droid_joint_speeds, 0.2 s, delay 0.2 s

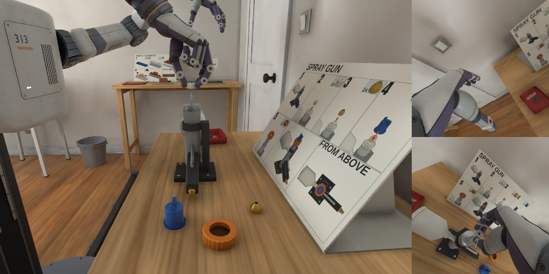R joints 118 32 -99 119 77 -82 89, 489 -57 227, 0 0 -100, 100 0 0, 13, tips 15 34 123, 24 62 125, 6 63 125, -10 43 56, -22 42 51. L joints 115 60 -75 98 85 -95 37, 537 321 378, 0 0 -100, -100 0 0, 96, tips 15 12 123, 21 -106 124, 4 -106 125, -13 -107 122, -28 -104 102. Torso joints 587. Camera 505 -605 276, 3 95 -31, 100 -3 -1

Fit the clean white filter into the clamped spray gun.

[-0.09, -0.01, -0.06, 0.05, -0.13, 0.03, 0.08, 1.00, 0.000, 0.000, 0.000, 0.000, 0.000, 0.000, 0.000, 0.000, 0.000, 0.000, 0.000, 0.000, 0.000, 0.000, 0.000, 0.00, 0.00, 0.00, 0.00, 0.00, 0.00, 0.00, 0.00, 0.000, 0.000, 0.000, 0.000, 0.000, 0.000, 0.000, 0.000, 0.000, 0.000, 0.000, 0.000, 0.000, 0.000, 0.000, 0.000]
